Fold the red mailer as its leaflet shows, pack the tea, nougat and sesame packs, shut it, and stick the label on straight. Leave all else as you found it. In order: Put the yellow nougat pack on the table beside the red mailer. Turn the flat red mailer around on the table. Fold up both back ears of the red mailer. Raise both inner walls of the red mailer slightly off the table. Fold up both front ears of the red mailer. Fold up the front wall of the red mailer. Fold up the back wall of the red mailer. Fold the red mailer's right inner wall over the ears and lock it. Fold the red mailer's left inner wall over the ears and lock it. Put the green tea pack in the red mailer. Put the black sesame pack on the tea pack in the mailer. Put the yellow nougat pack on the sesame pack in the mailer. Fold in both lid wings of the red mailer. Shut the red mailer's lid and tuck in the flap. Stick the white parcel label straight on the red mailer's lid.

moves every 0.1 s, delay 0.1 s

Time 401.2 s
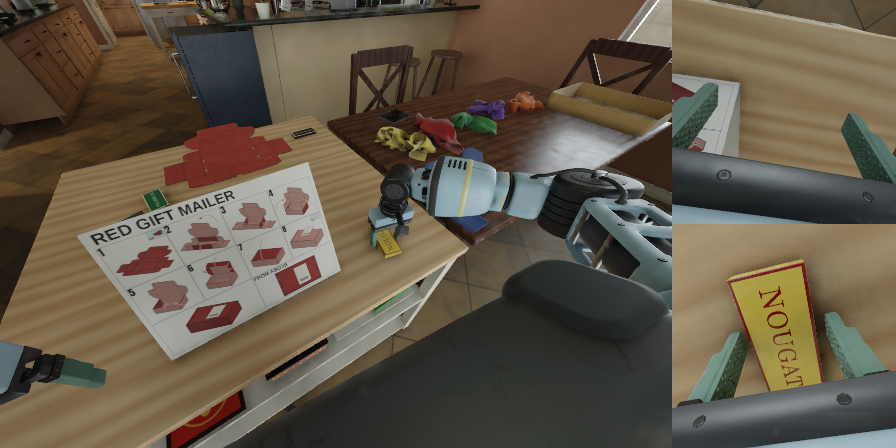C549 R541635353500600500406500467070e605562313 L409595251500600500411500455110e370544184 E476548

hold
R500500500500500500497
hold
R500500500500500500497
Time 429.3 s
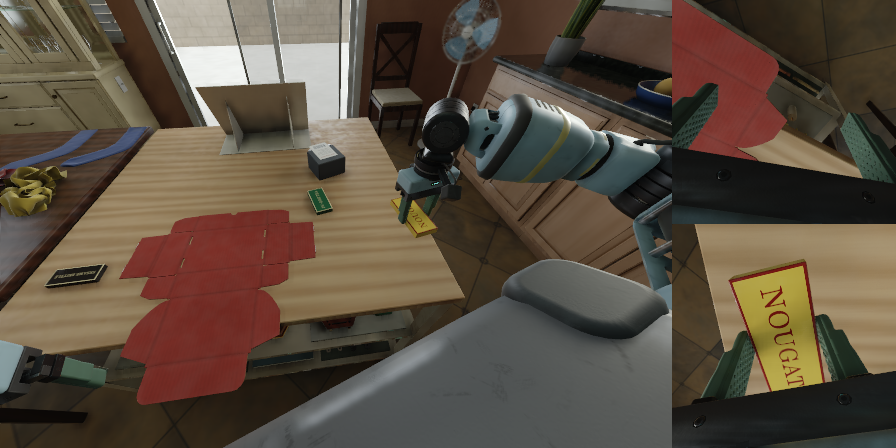C549 R550596340500600500406500467055e619547305 L409595251500600500411500455110e368544186 E476548

B515534475
B515533477
B515532478
B514531478
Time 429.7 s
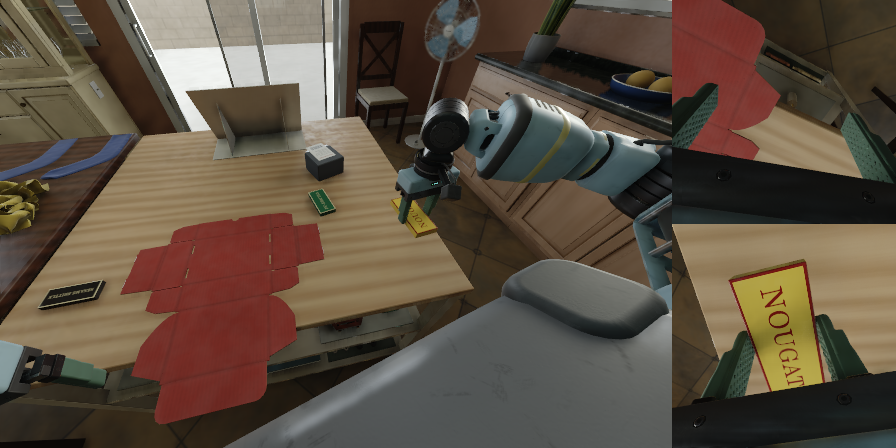C549 R550596340500600500406500467055e620547306 L409595251500600500411500455110e370544184 E476548

B513530478
B513529479
B512527481
B511526482
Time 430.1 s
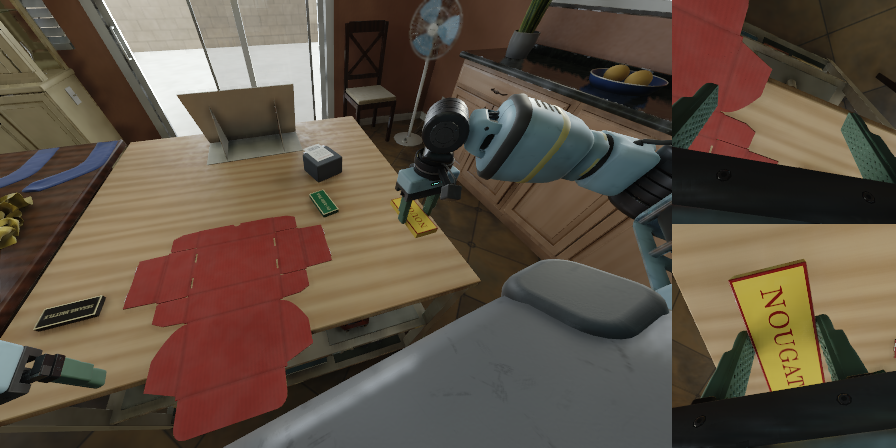C549 R550596340500600500406500467055e619547306 L409595251500600500411500455110e369544185 E476548

B511525482
B511523483
B510522484
B509520486
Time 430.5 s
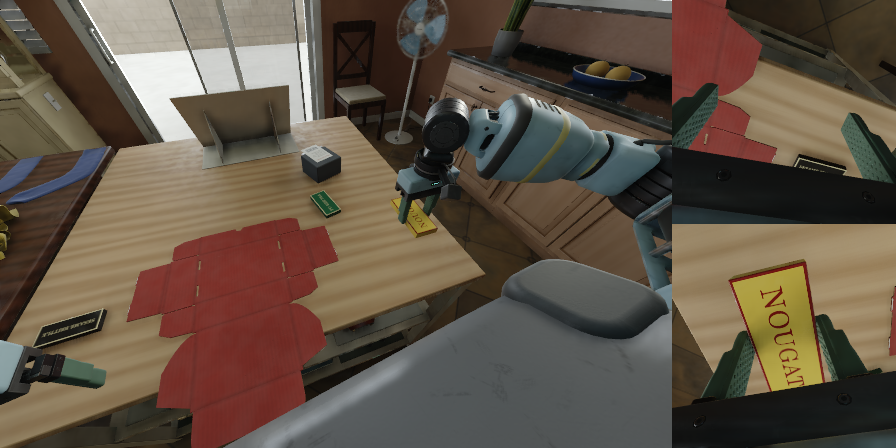C549 R550596340500600500406500467055e620547306 L409595251500600500411500455110e370544184 E476548

B508519487
B508518487
B507516488
B506515490
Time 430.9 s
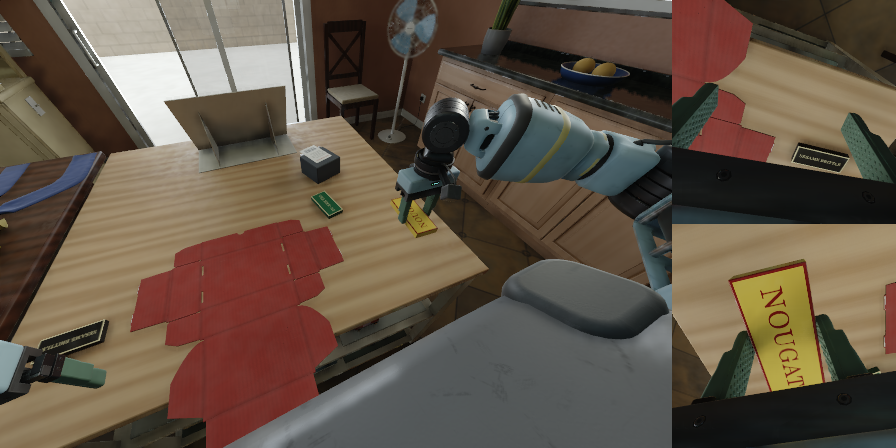C549 R550596340500600500406500467055e619547306 L409595251500600500411500455110e369544185 E476548

B505513491
B505511492
B505509493
B504508494
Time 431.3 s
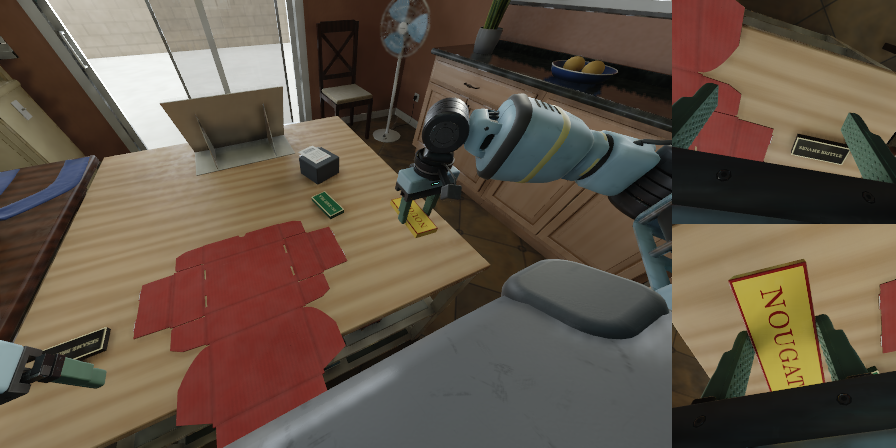C549 R550596340500600500406500467055e619547306 L409595251500600500411500455110e370544185 E476548

B503507496
B502505497
hold
hold
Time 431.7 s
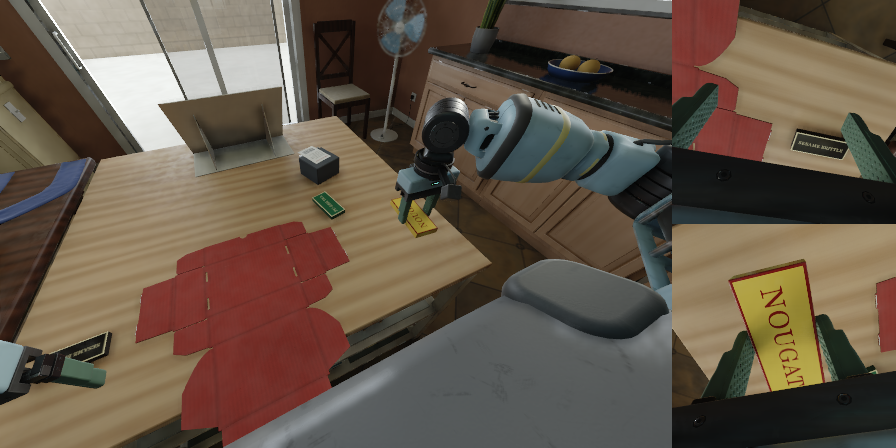C549 R550596340500600500406500467055e620547306 L409595251500600500411500455110e370544184 E476548

hold
E507498
E529493
E559485
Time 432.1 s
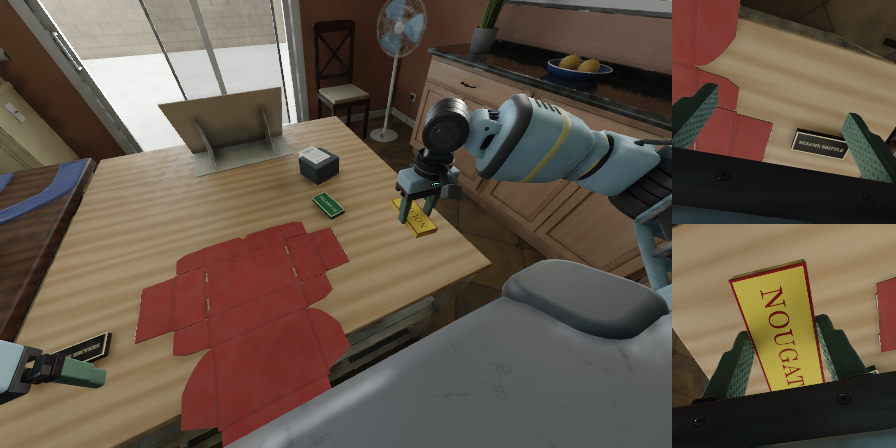C549 R551596340500600500405500467055e620547306 L409595252500600500410500456110e370544185 E476548

E582480
E585479
E565484
hold
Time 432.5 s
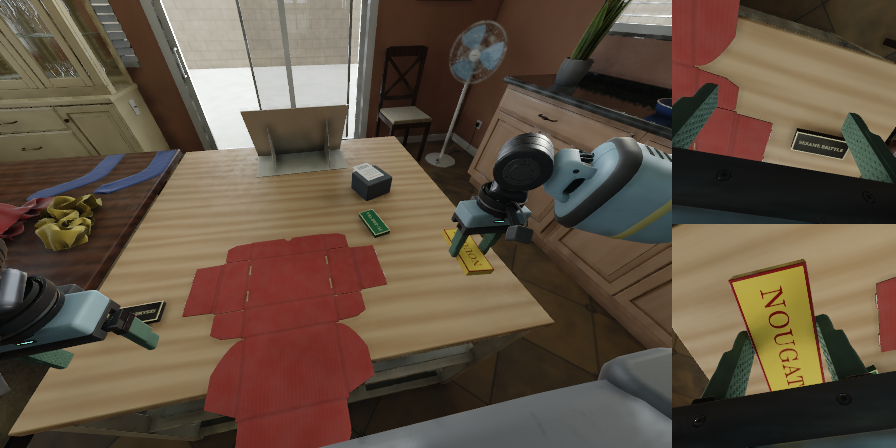C545 R581598321500600500400500496055e638549269 L420597277500600500401500483110e364545224 E493544

hold
hold
hold
hold
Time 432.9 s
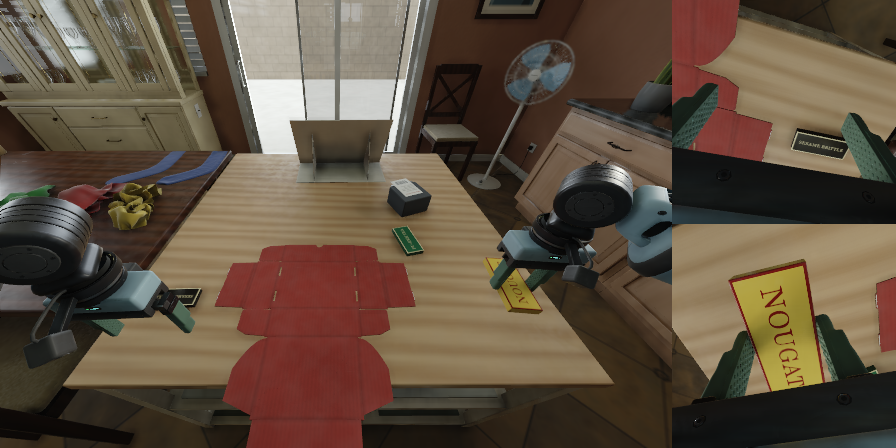C543 R593599311500600500400500508055e642550251 L428598287500600500400500496110e365546242 E500542

hold
R501502500 L502500501
R505511500 L512503504
R509523500 L524506509
R514535500 L536509513500501500500
R516543500 L544510516
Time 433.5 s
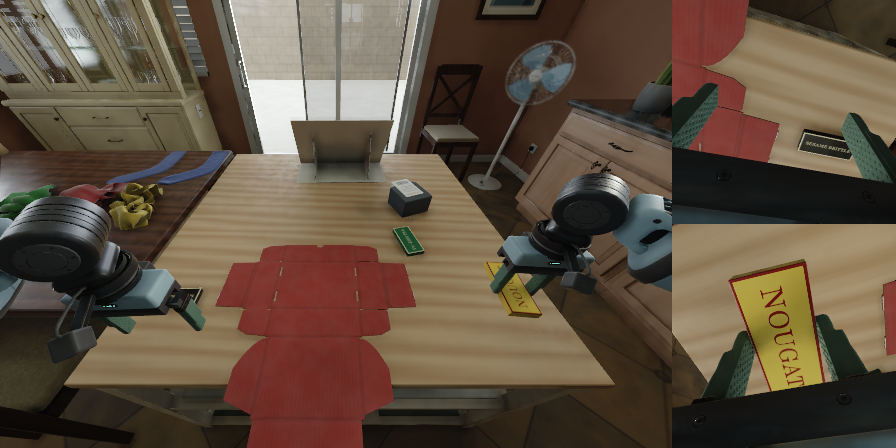C543 R595606311500600500400500508055e643552249 L435600290500600500400500496110e370548253 E500542

R515546500 L547511517
R513546499 L547511517e536505544
R509542499 L547511517500501500500e537503540
R505536500 L547510517
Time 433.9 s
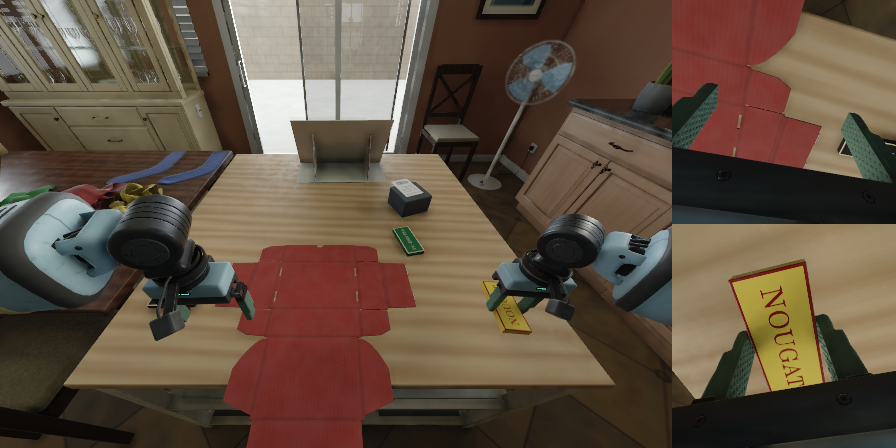C543 R601626311500600499400500509055e643558247 L455604297500600500400500497110e385550272 E500542

R502526500 L547511517
R500517499 L546512517
R500511500 L547511517500501500500
R500509500500500500519 L547511516
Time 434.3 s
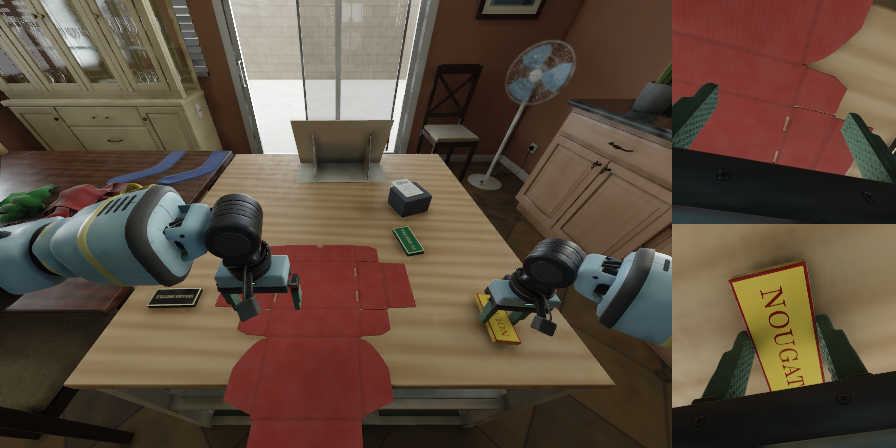C543 R602636311500600500400500509055e643560248 L473609304500600500400500497110e399553282 E500542

R500506500 L547511517
L547511517501501499500e547503516
L547512516
L546513516
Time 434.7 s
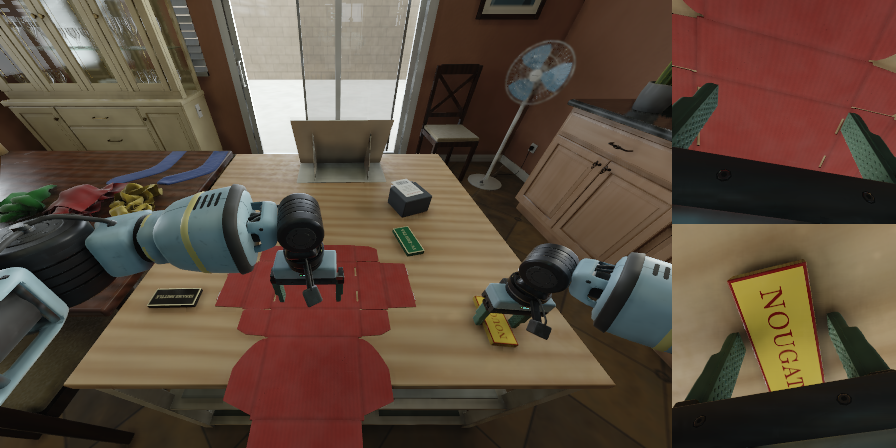C543 R602638311500600500400500508074e642561248 L494614311500600499400500499110e419556291 E500542

L546518513500501500500
L544521510
L535522505
L526519502
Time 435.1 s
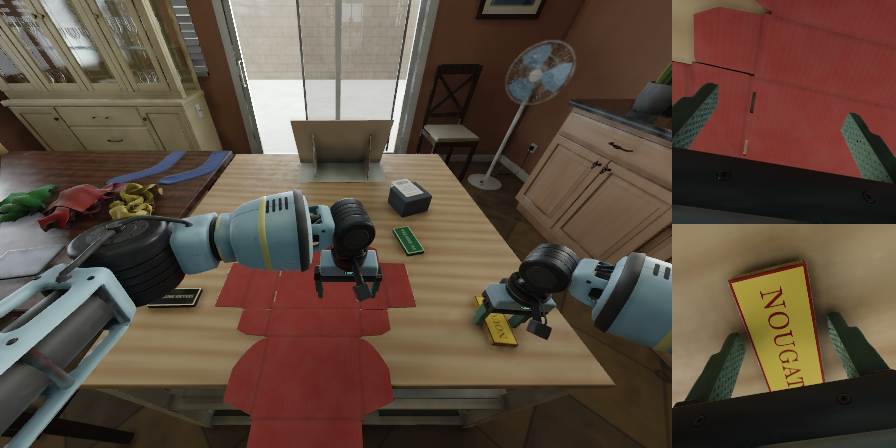C543 R602638311500600500400500509074e642561248 L515622317499600499400499500110e444562294 E500542

L513511501
L504504500
hold
hold
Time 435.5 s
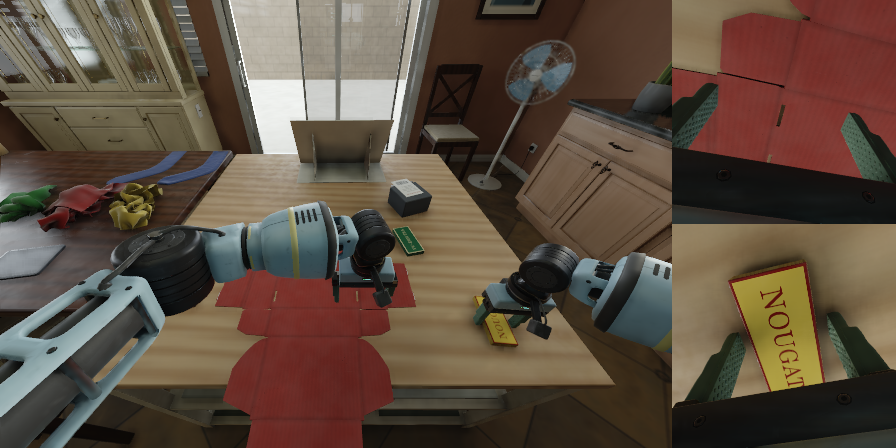C543 R602638311500600500400500508074e642561248 L521626318500600500400500500110e448563293 E500542

R500491500 L500512501
R500482500500501500500 L501524501501501500500
R500478501500505500500e503489498 L502527500
R500479500500510500500 L502521500
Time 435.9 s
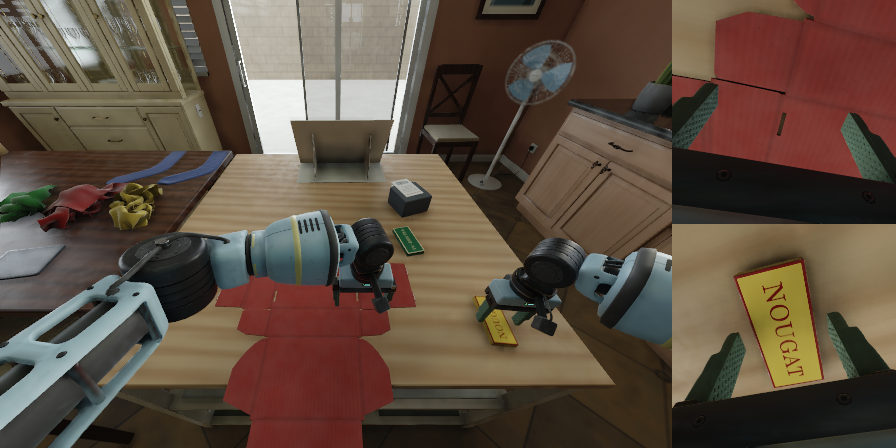C543 R602632311500600500401500512074e643559248 L521634318500600500400500501110e449568292 E500542

R499480501500513500500 L501516500
R499481502500513500500 L500512499
R499481502500513500500 L499510498e499502500
R498480503500513500500 L499509497500499499500
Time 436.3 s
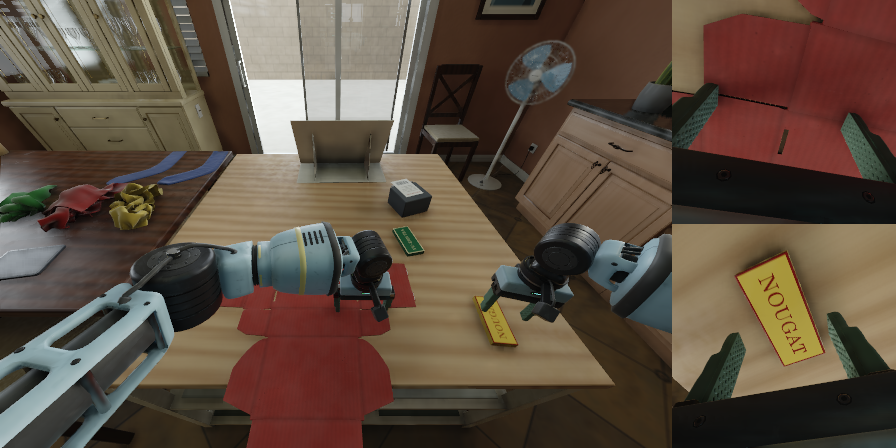C543 R602624311500600500405500531074e644556247 L521639318500600501400500501110e450570291 E500542

R497481505500514500500 L501509503500493499500
R496482506500514500500 L503509510499485499500
R497482507500513500500 L503509516499481499500
R497484508500513500500 L502509519500481499500
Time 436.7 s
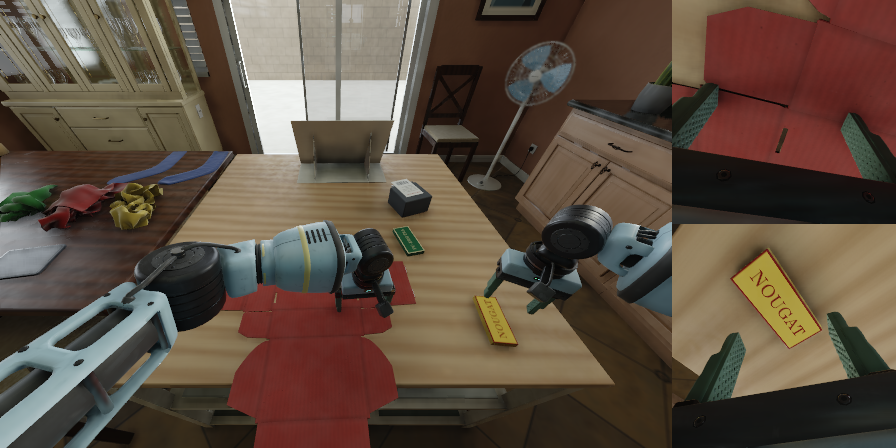C543 R601615314500600500413499550074e643555249 L522639321500600500401500485110e453570291 E500542

R495484509500513500500 L500509520501481499500
R494484510499513499500 L497508520500480499500
R494485511499513499500 L495508520500480499500
R495487510500512500500 L494508518501482499500
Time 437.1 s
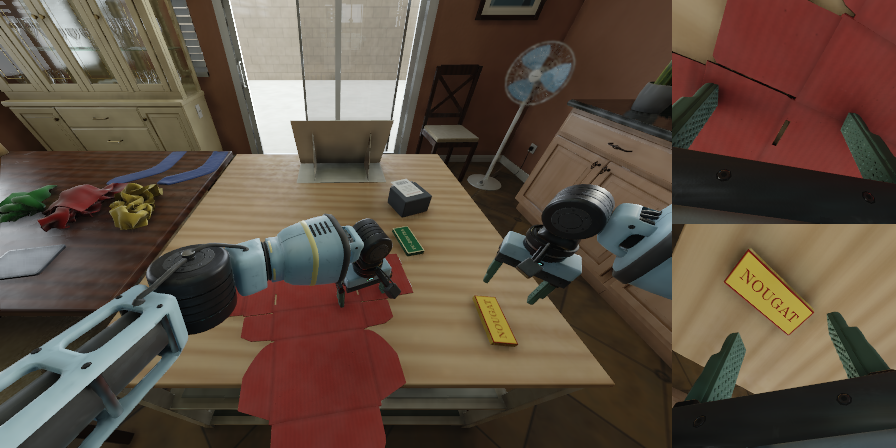C543 R598609317500600500423500564074e642554252 L522639327500600500408500462110e456570291 E500542

R497492506500507500500 L495508512501488499500
hold
R499500501500500500500 L497508504
hold
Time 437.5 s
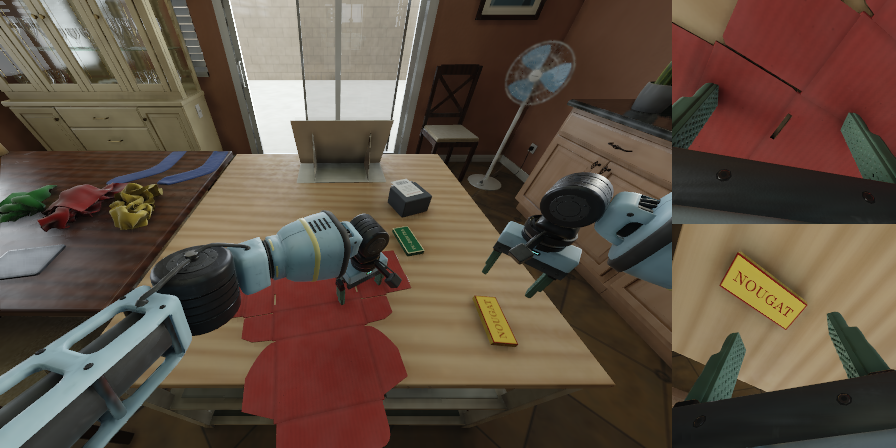C543 R597606318500600500429500571074e641553254 L521639330500600500413500450110e457570291 E500542

R500501502500501500500e501496499 L498509503
R499501503500507500500 L498510500501500500500
R498500505500513500500 L497511498500500500500
R497501505500516500500 L497513495500500501500
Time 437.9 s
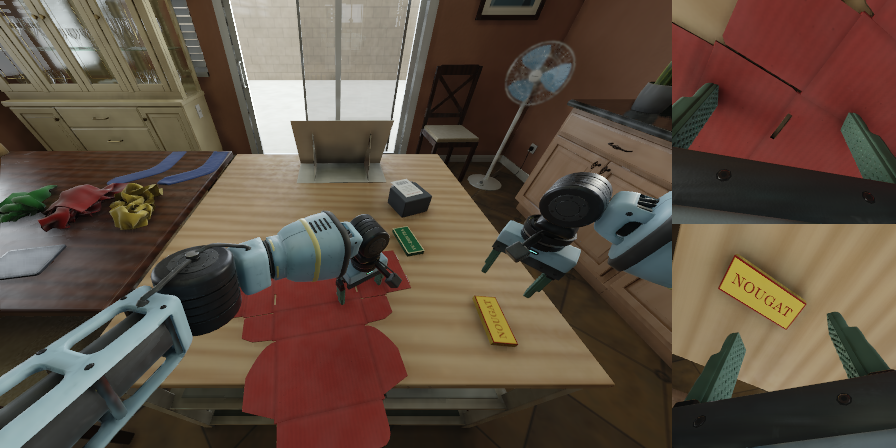C543 R597606319500600500434500575074e641552255 L521639331499600500413500450110e457570290 E500542

R497501505500517500500 L497514493499499501500
R497500505500517500500 L496514495498493501500
R497500505500517500500 L494514499498486500500
R497500505500517500500 L492514504499481501500e500504499
